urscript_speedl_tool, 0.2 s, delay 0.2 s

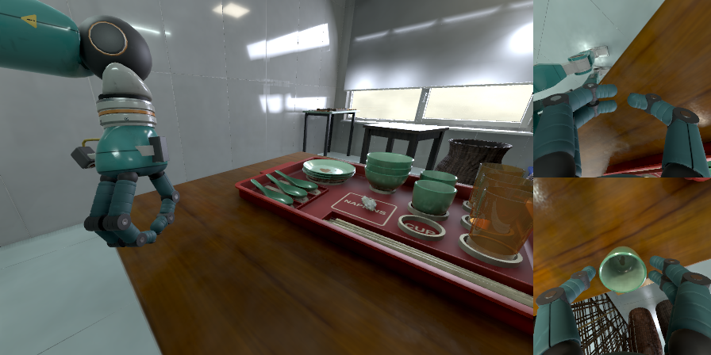R 622 156 319, 2 100 -1, -41 1 91, 75, tips 0 -47 146, 12 46 147, -12 46 147. L -157 174 228, 9 97 -22, 15 20 97, 13, tips 0 16 129, 12 -14 131, -12 -14 131. Base. Head 0 21. Camera 958, 0 35 94, 100 0 0

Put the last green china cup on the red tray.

speedl(in_tool([0.000, 0.000, 0.003, 0.00, 0.00, 0.00]), a=5) # right
rq_move(134) # right
set_thumb([0.000, 0.046, -0.002]) # right
set_index([0.000, -0.048, -0.001]) # right
set_middle([0.000, -0.053, 0.002]) # right
speedl(in_tool([0.000, 0.000, 0.000, 0.00, 0.00, 0.00]), a=5) # left
rq_move(230) # left
set_thumb([0.000, 0.000, 0.000]) # left
set_index([0.000, 0.000, 0.000]) # left
set_middle([0.000, 0.000, 0.000]) # left
set_base([0.000, 0.000, 0.00])
set_head([0.00, 0.00])
